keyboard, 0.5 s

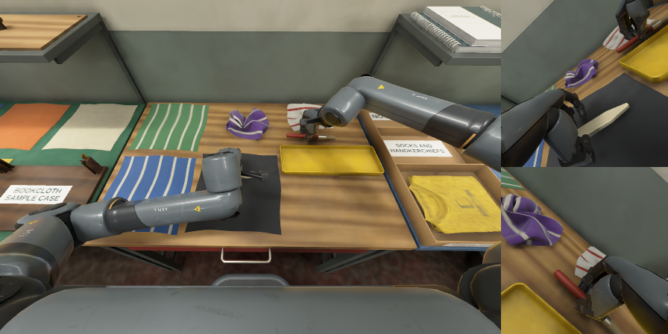R 202 496 491, 0 100 0, -7 0 100, 13, tips 17 32 124, 25 62 124, 6 60 125, -14 58 121. L -48 504 330, 0 100 6, 6 6 -100, 18, tips 17 -23 107, 26 -70 109, 6 -44 75, -13 -40 67. Base. Head 0 55. Camera 1303, 0 82 57, 100 0 0

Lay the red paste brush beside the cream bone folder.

R> a7 r35 s8 i1 x13 L> a24 r41 w6 k1 e1 x1
